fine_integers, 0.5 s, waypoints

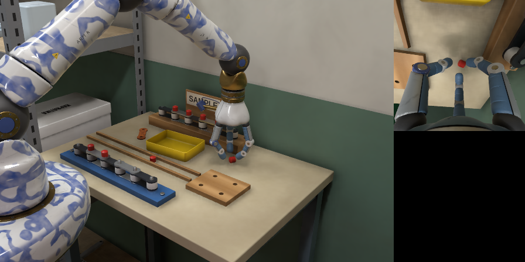R 583 -148 33, 1 1 -100, 94 -35 1, 31, tips 0 -24 147, 20 12 146, -21 12 146. Base. Camera -257 -718 536, 71 58 -40, 63 -77 0
58333,-14826,3330,25794,17909,268,3140,0,-2373,14657,2038,1187,14626,-2079,1156,14646,0,0,0

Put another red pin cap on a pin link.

58400,-14744,1587,25686,18088,239,3169,0,-2423,14646,1986,1155,14682,-2081,1148,14643,3,4,3
